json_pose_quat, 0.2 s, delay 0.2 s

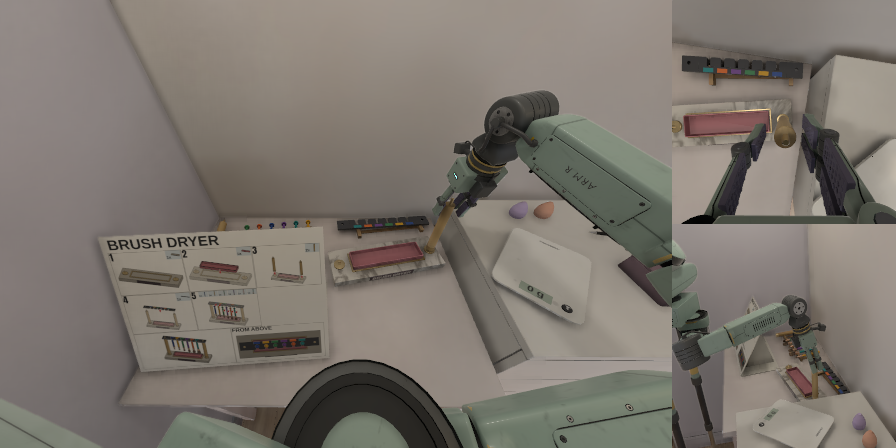R 724 -129 196, 24 8 -97, 41 -91 2, 45. Base. Camera 234 23 563, 68 20 -71, 28 -96 0
{"arm": {"position": [0.724, -0.129, 0.196], "rotation": [0.016, -0.970, -0.207, -0.125], "gripper": 0.045}, "base": [0.000, 0.000, 0.000]}

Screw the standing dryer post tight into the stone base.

{"arm": {"position": [0.724, -0.129, 0.200], "rotation": [0.001, -0.871, -0.492, -0.002]}}
